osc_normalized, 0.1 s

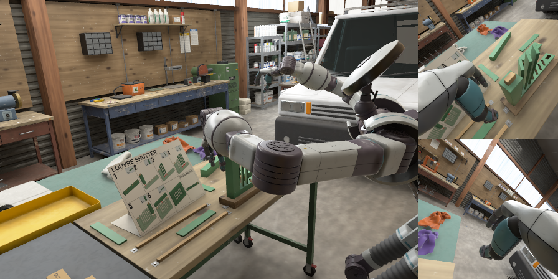R 686 -658 425, 39 -30 -87, 70 -52 49, 57, tips 22 19 153, 29 96 155, 6 97 155. L 716 139 204, -20 -2 -98, -73 67 13, 48, tips 21 -11 153, 21 -105 155, 9 -54 93. Base. Camera 282 1307 708, 35 -89 -30, -93 -35 -6

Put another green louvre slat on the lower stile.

[0.000, 0.000, 0.000, 0.000, 0.000, 0.000, 0.04, 0.000, 0.000, 0.000, 0.000, 0.000, 0.000, 0.000, 0.000, 0.000, -0.027, 0.071, -0.124, -0.031, 0.042, 0.041, 0.18, 0.000, 0.000, 0.000, 0.000, 0.000, 0.000, 0.000, 0.000, 0.000, 0.000, 0.000, 0.000]
